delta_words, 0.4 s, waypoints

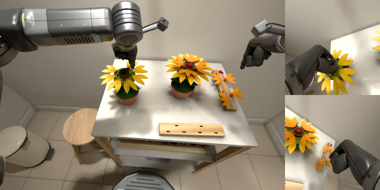R 357 313 367, 0 100 0, 15 0 99, 0, tips 21 44 80, 17 48 125, 6 43 74, -10 40 66, -22 39 60. L -46 343 423, 5 100 -1, 33 -2 -95, 5, tips 15 -32 125, 16 -61 125, 7 -44 74, -10 -40 66, -21 -39 59. Base. Head 5 49. Camera 1360, 0 79 61, 100 1 0

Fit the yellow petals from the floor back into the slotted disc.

R right 0t500500500i499500500m500500500r500500500l500500500 L left 14 up 35 open 1t500500500i499500500m500500500r500500500l500500499 B500500500
